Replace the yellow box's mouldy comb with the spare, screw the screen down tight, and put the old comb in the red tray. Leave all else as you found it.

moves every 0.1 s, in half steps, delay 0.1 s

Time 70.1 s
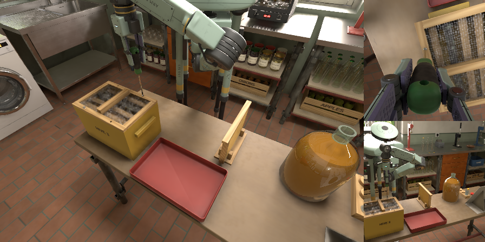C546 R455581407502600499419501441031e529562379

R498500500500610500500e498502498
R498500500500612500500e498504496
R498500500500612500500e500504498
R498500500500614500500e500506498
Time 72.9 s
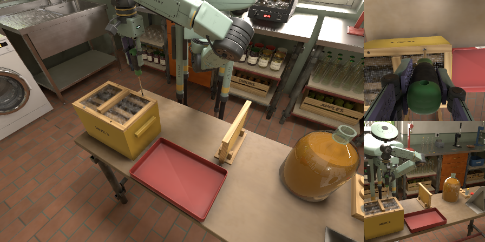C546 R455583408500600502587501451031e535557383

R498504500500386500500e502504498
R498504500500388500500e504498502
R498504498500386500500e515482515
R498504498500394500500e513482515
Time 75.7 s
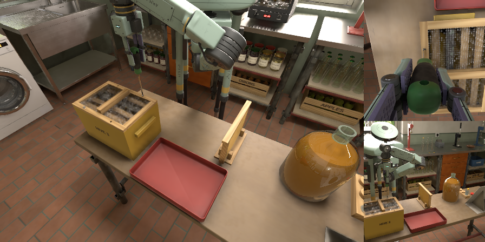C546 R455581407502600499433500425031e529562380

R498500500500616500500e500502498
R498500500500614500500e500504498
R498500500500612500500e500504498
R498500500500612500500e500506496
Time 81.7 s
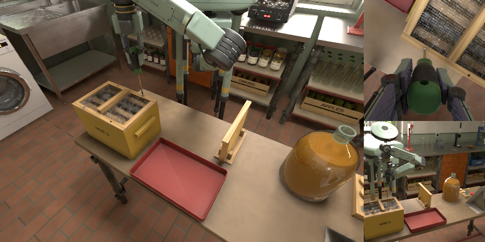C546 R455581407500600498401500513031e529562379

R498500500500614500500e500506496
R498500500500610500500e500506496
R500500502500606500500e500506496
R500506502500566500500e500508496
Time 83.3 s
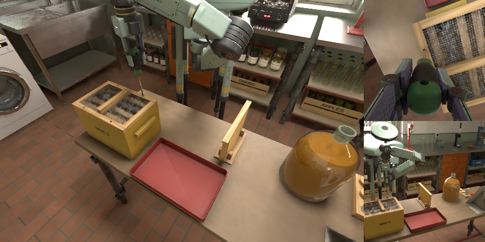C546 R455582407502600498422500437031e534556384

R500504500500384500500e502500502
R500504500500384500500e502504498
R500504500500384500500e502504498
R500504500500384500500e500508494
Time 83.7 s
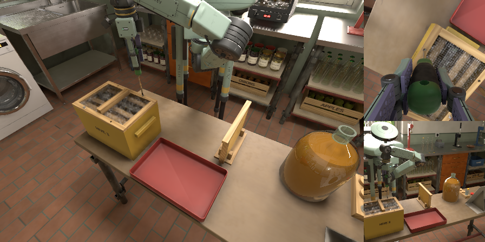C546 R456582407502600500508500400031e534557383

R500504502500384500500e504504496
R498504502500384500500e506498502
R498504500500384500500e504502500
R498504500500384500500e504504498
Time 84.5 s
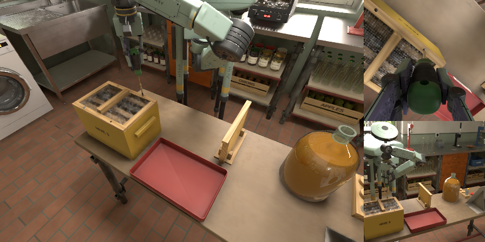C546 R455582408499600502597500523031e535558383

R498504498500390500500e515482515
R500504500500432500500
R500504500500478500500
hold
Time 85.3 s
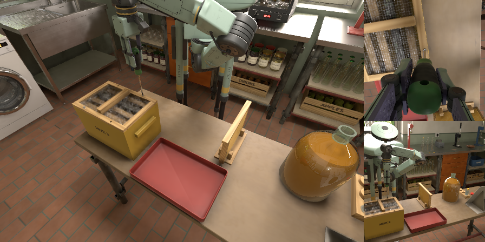C546 R455582407498600501566500575031e537555385

R500496502500590500500e457550461
R500500500500610500500
R502500500500612498500e473526482
R502500502500610498500e496498500
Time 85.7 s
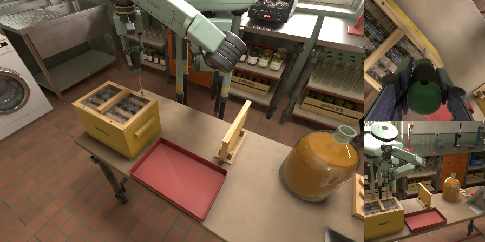C546 R455581407499600503599501517031e530564378

R502498502498610500500e504490506
R502500498500612502500e504492506
R502500498500612500500e504494504
R502500498500616500500e502492504
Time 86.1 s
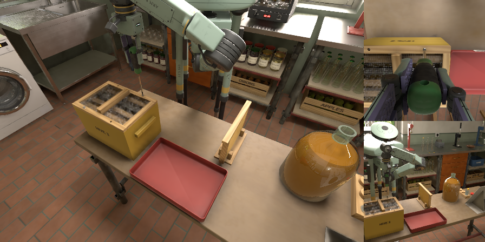C546 R455581407501600502578500437031e529563379

R500500500500612500500e502492504
R500500498500614500500e502494504
R500500498500612500500e502496504
R500500498500612500500e502498502
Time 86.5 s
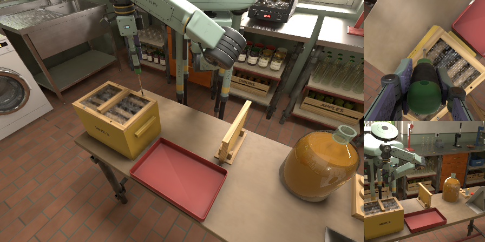C546 R455581407503600500503500400031e529562380

R500500498500614500500e502498500
R500498498500614500500e502500500
R498498500500612500500e500502500
R498500500500614500500e500504498
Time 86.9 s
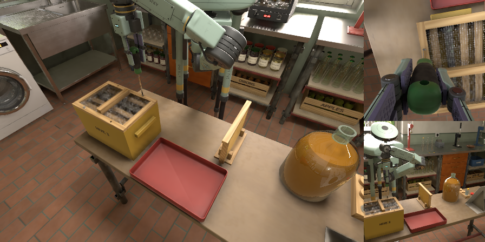C546 R455581407502600498426500433031e530561380

R498500500500614500500e500504496
R498500500500612500500e500506496
R498500500500612500500e500506498
R498500500500612500500e500506496
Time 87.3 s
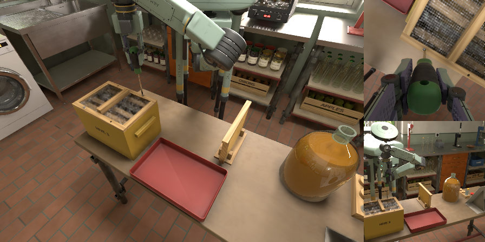C546 R455581407500600497401500513031e529562379

R498500500500612500500e498506496
R498500502500612498500e498506496
R500500502500604500500e498506496
R500506502500564500500e502506496
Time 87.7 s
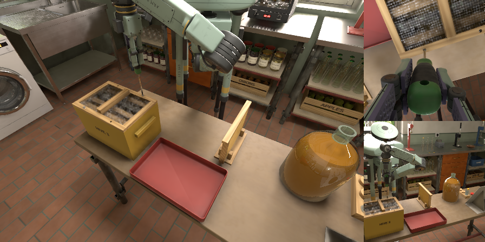C546 R455581407498600498444500583031e529564378

R500512500500516500500
R500508498500456500500
R502506498500410500500
R502506498500388500500e532456532
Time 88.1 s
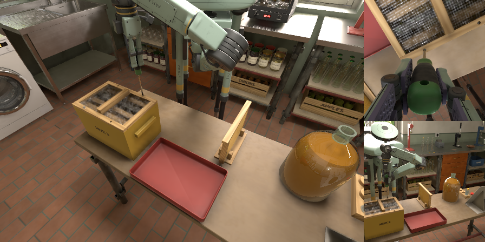C546 R455582407498600498440500580031e531563379

R502506498500386498500e511482515
R500504498500386498500e498496504
R502504500500386500500e498498502
R502504500500386500500e498502498
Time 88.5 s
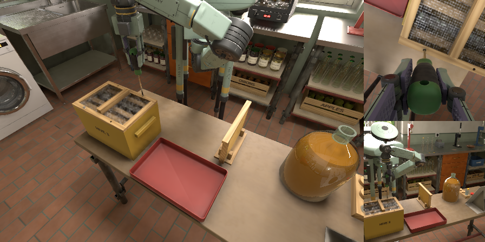C546 R455582407500600498400500507031e534557383

R502504500500386500500e498502498
R502504500500386500500e500498500
R502504500500386500500e498502496
R500504500500384500500e498502498
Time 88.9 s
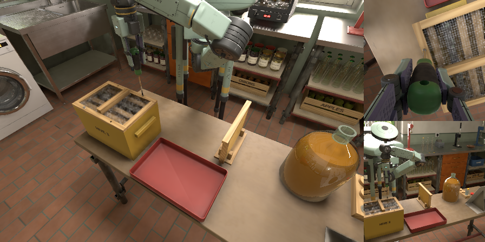C546 R455582407502600498429500429031e534557383

R500504500502384500500e502498502
R500504500500384500500e500504498
R500504502500384500500e502504498
R500504500500386500500e500506496
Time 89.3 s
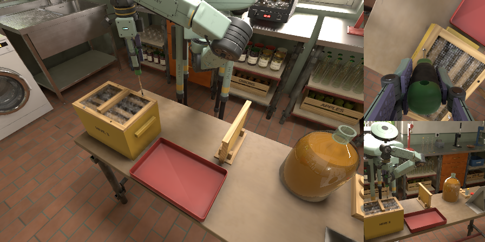C546 R456582407502600500509500400031e534557383

R500504500500386500500e502506496
R498504500500384500500e506500502
R498504500500384500500e504502500
R498504500500384500500e504502498
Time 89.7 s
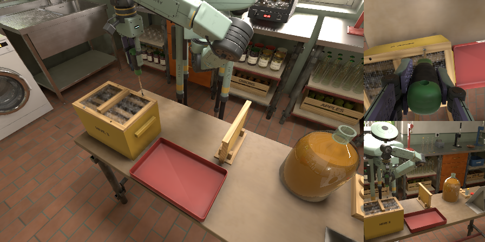C546 R455582407501600502574500433031e534557383

R498504500500384500500e502506496
R498504500500386500500e502504498
R498504498500384500500e506498502
R498504498500386500500e517482515
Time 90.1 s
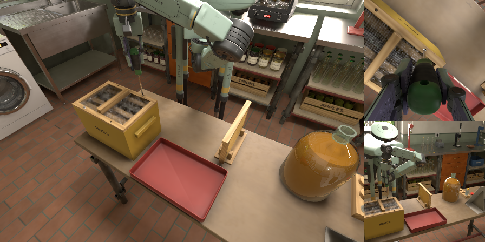C546 R455582408499600502597500524031e535558383

R498504498500394500500e515482517
R500504500500434500500
R500504498500474500500
hold
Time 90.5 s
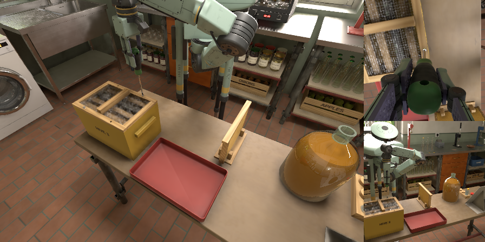C546 R455582407498600501567501574031e538554386

hold
R500496500e492506495
R500490500500508500500e487510489
R500492500500548500500e474526476
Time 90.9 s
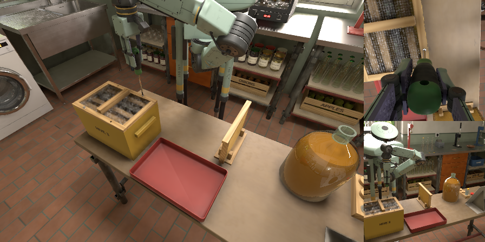C546 R455582407498600501566500575031e537555386

R500496502500590500500e457548461
R500500502500606500500
R502500500500612498500e473526484
R502500500500612498500e494498502
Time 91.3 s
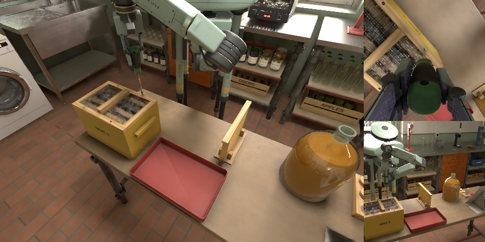C546 R455581408499600503598501519031e530564378

R502498502498614500500e502490506
R502500500500614502500e504492504
R502500498500614500500e504492504
R500500498500614500500e502492504
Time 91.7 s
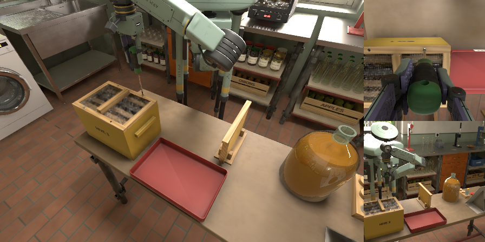C546 R455581408501600502584500446031e529563379

R500500500500614500500e502494504
R500500498500612500500e502496504
R500500498500612500500e502496504
R500500498500612500500e502496502
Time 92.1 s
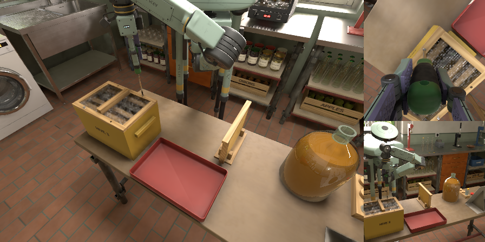C546 R455581407503600500513500401031e529562380

R500500498500612500500e502498500
R500500498500610500500e502500500
R500500500500614500500e502502500
R498498500502614500500e500504498
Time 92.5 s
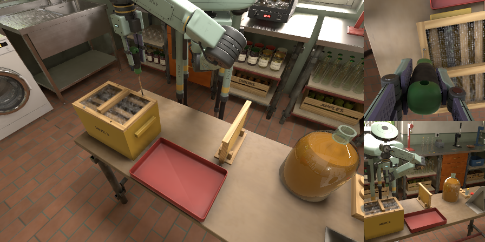C546 R455581407502600498434500425031e529561380

R498498500502612500500e500504498
R498500500500612500500e500506496
R498500500498614500500e500506496
R498500500500612500500e500506496
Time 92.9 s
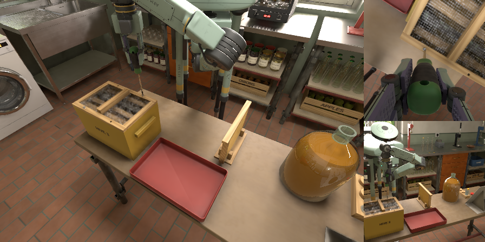C546 R455581407500600498401500514031e529562379

R498500500500612500500e500506496
R498500500500614500500e498508496
R500500502500604500500e498508496
R500506502500562500500e502506496
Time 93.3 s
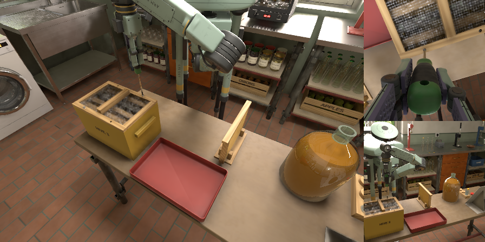C546 R455581407498600498446500584031e529564378

R500512500500514500500
R500508498500456500500
R502506498500410500500e538450536
R502506498500388500500e532456532
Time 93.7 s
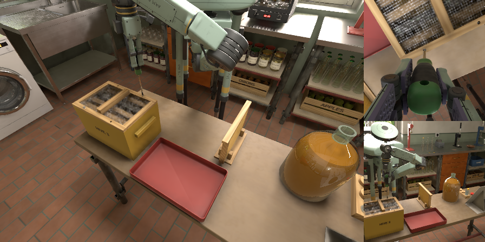C546 R455582407498600499449500586031e531563379

R502506498500386498500e509484511
R500504498500384498500e498496502
R502504500500386498500e498498502
R502504500500386500500e498502498
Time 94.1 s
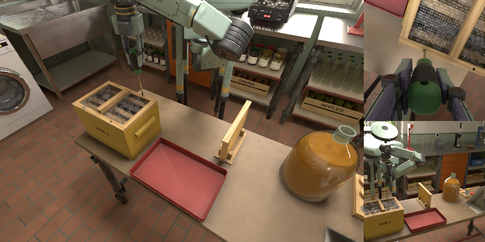C546 R455582407500600498400500508031e534557383

R502504500500384500500e498502498
R502504500500384500500e507490508
R502504500500386500500e509486511
R500504500500386500500e504494506
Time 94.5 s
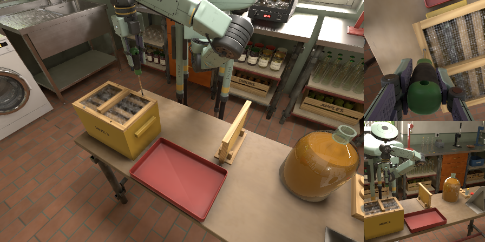C546 R455582407502600498430500429031e534556384

R500504500500386500500e500500502
R500504500500388500500e502502500
R500504502500384500500e504502500
R500504502500382500500e504502498
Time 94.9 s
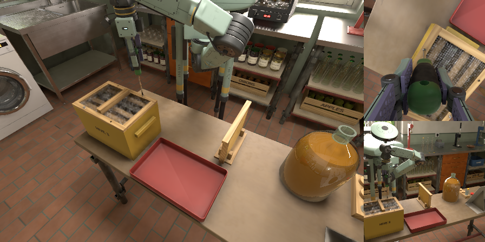C546 R456582407502600500508500400031e535555385

R500504500500386500500e504502498
R498504500500384500500e506502500
R498504500500384500500e504502500
R498504500500384500500e506502500
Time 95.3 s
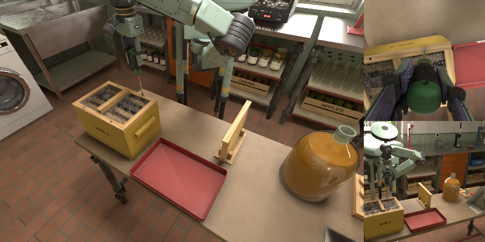C546 R455582407501600502581500441031e536555385

R498504500500384500500e506500500
R498504500500388500500e506500500
R498504498500386500500e504502500
R498504498500386500500e504502500
